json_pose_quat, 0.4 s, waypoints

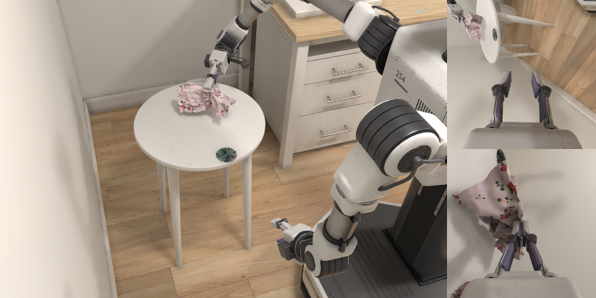R 486 -533 730, 56 78 -26, 16 20 97, 2. L 484 91 736, 7 -78 -62, -14 61 -78, 40. Camera 813 688 1662, -21 -69 -70, -96 29 0
{"right": {"position": [0.486, -0.533, 0.730], "rotation": [0.182, 0.248, 0.754, 0.580], "gripper": 0.002}, "left": {"position": [0.484, 0.091, 0.736], "rotation": [0.001, -0.081, 0.898, -0.433], "gripper": 0.040}}

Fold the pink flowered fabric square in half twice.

{"right": {"position": [0.516, -0.508, 0.748], "rotation": [0.191, 0.260, 0.764, 0.559], "gripper": 0.001}}
